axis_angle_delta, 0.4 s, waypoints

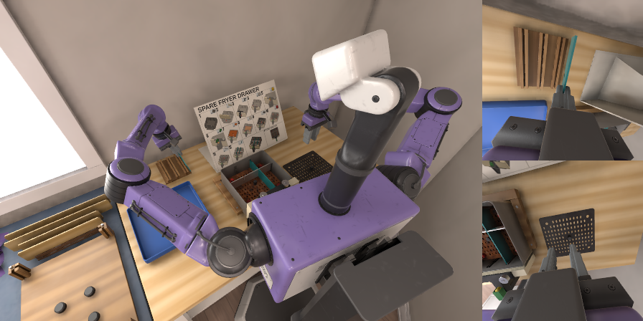R 419 -235 173, 0 0 -100, 18 -98 0, 28. L 621 275 107, 3 -26 -96, 16 -95 27, 2. Base. Camera -137 299 796, 64 -26 -72, -39 -92 -1

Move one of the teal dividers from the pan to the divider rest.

right position: 0.0 0.0 0.0; rotation: 0.91 0.04 0.41 0.1
left position: 1.7 0.6 -3.0; rotation: -0.64 -0.77 0.04 0.8; gripper: 0.0
base: 0.0 0.0 0.0
